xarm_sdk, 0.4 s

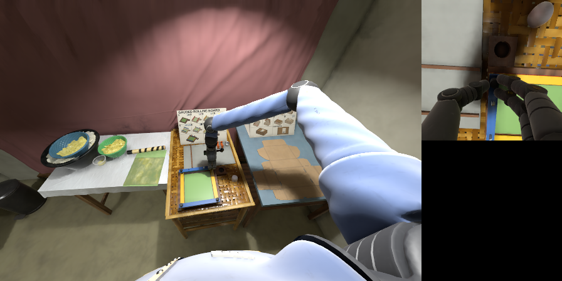R 719 -110 83, 0 1 -100, -100 1 0, 11, tips 0 -16 176, 15 19 178, -15 16 177. Base. Camera 138 -18 936, 69 -11 -72, -16 -99 0
arm.set_servo_cartesian([718.8, -109.5, 82.8, -179.8, 0.3, -90.7])
arm.set_gripper_position(61)
arm.move_thumb(0.0, -15.7, 176.4)
arm.move_index(15.2, 19.5, 178.1)
arm.move_middle(-15.2, 15.8, 177.3)
base.move(0.0, 0.0, 0.0)

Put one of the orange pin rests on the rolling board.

arm.set_servo_cartesian([719.3, -110.5, 86.7, -179.9, 0.3, -90.8])
arm.set_gripper_position(114)
arm.move_thumb(0.0, -21.7, 176.4)
arm.move_index(15.2, 20.7, 178.4)
arm.move_middle(-15.2, 20.1, 177.5)
